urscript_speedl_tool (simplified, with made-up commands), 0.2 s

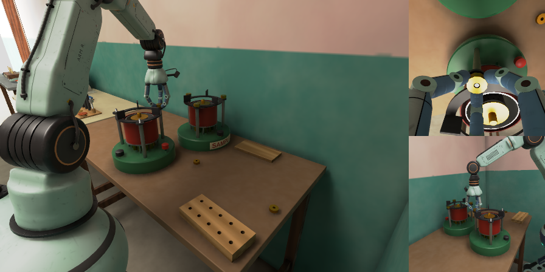R -195 285 929, 0 100 0, -3 0 -100, 22, tips 0 -18 146, 16 10 146, -17 9 146. Base. Camera 506, -1 43 90, 100 2 0

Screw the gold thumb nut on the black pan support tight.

speedl(in_tool([0.001, 0.001, 0.000, 0.00, 0.00, -1.43]), a=5)
rq_move(212)
set_thumb([0.000, -0.039, 0.013])
set_index([0.051, 0.028, 0.020])
set_middle([-0.049, 0.027, 0.020])
set_base([0.000, 0.000, 0.00])
